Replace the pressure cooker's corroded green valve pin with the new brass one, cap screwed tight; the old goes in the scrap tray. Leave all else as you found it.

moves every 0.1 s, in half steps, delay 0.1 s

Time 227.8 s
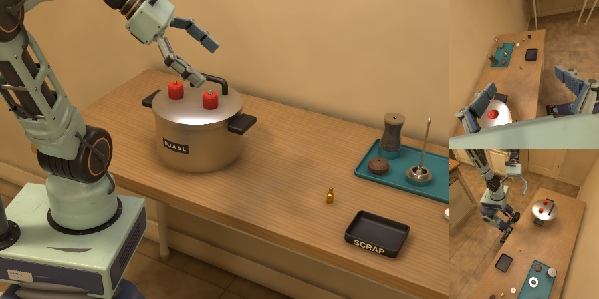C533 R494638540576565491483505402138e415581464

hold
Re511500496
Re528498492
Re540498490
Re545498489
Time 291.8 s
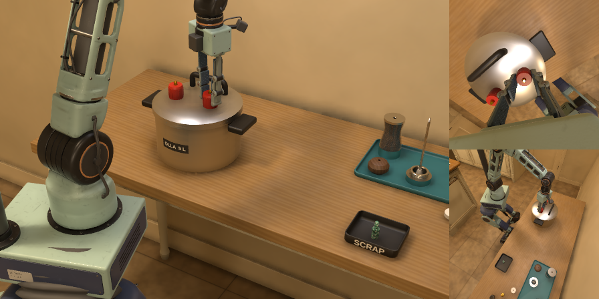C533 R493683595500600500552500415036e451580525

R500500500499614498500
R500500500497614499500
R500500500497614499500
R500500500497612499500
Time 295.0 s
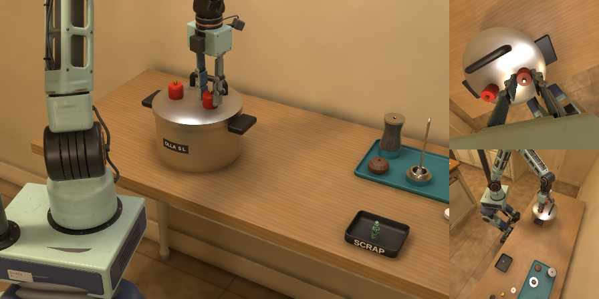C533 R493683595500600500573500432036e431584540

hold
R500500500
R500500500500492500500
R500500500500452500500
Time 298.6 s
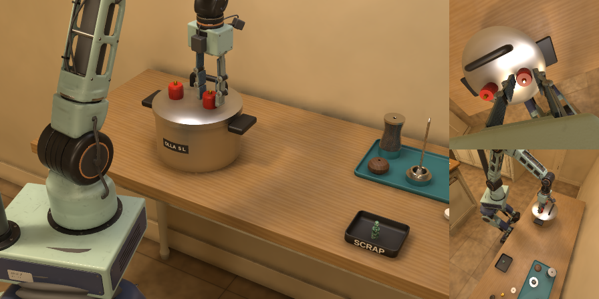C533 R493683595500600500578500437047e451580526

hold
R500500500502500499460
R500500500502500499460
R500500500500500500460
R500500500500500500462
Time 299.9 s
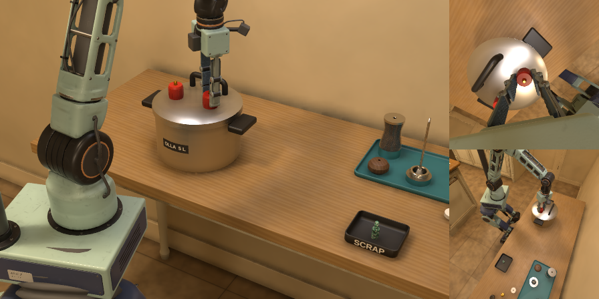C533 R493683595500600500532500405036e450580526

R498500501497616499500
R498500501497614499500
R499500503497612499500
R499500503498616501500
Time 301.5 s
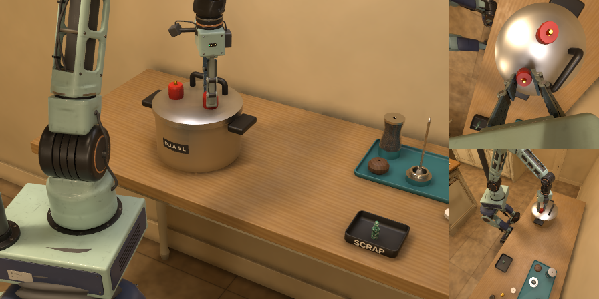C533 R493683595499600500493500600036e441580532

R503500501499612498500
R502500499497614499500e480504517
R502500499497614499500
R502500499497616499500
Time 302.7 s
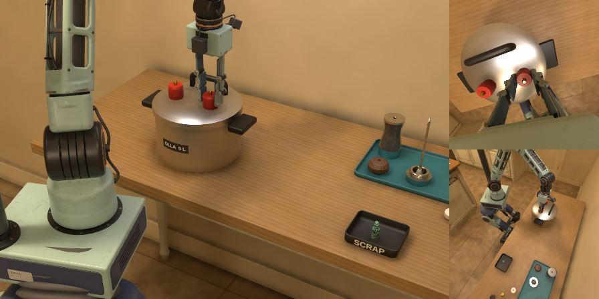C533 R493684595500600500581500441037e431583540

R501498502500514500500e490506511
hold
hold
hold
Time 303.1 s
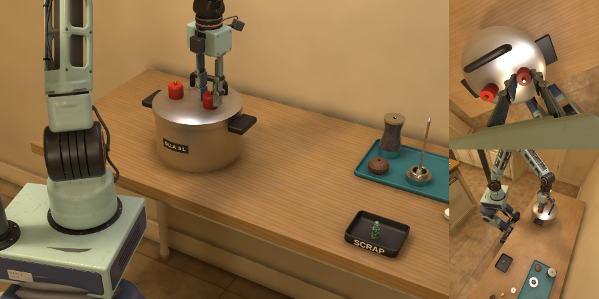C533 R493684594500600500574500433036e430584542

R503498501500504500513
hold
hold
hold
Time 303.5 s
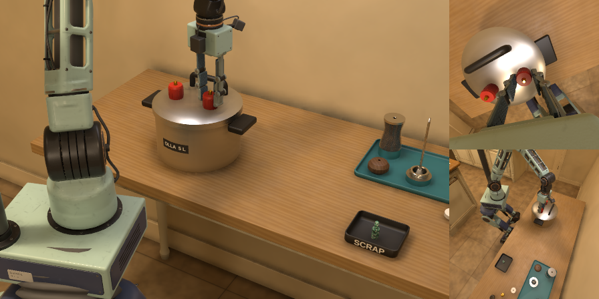C533 R493683594500600500574500432044e430584542

hold
hold
R500494500500494500500
R500478500500486500500
R498448501502476499500
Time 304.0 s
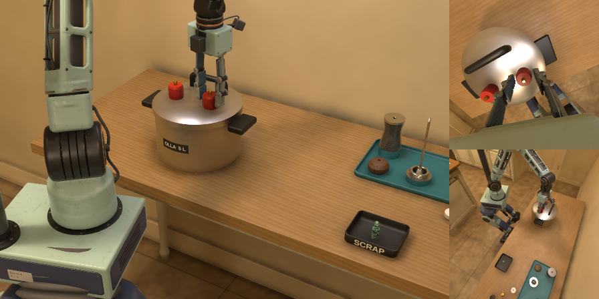C533 R493683594500600500574500433049e430584542

R498414501502464499500
R500392500506468499500
R500388500511484498500
R500408500512498500500
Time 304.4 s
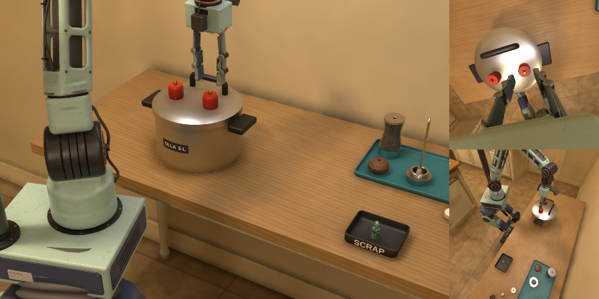C533 R493666595501600502587501450049e431580533

R499436503511502503500
R501464502
R500486500
hold
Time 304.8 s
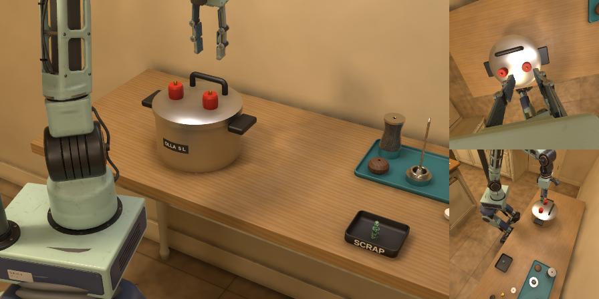C533 R493651595500600510587505451049e432577525

hold
hold
hold
hold
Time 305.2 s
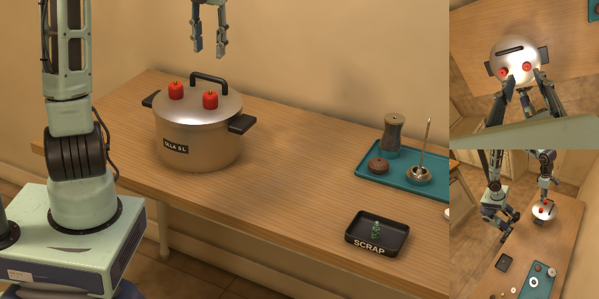C533 R493651595500600510587505451049e432577525

hold
hold
hold
hold
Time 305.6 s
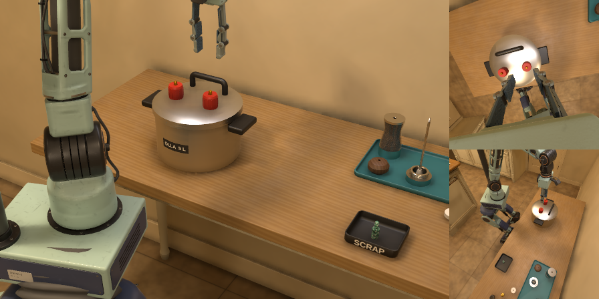C533 R493651595500600510587505451049e432577525

done
